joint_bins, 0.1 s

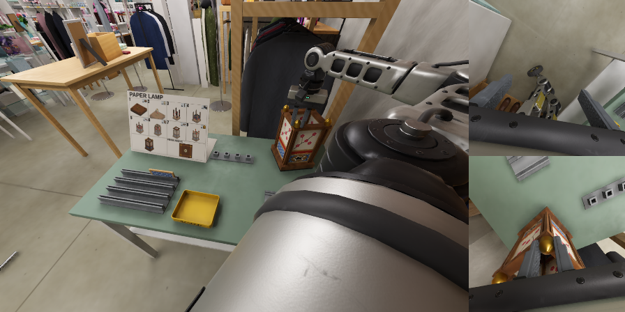R joints 88 112 -87 99 91 -91 -121, 231 -589 254, 0 0 -100, 95 31 0, 23. L joints 109 105 -85 132 103 -111 81, 239 400 331, 0 0 -100, 79 -62 0, 110. Torso joints 458. Base. Head -50 45. Camera 92 -62 573, 46 -54 -71, -77 -64 0

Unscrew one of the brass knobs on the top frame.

126 129 130 129 129 129 86 0 128 128 128 128 128 128 128 255 128 128 128 128 128 128
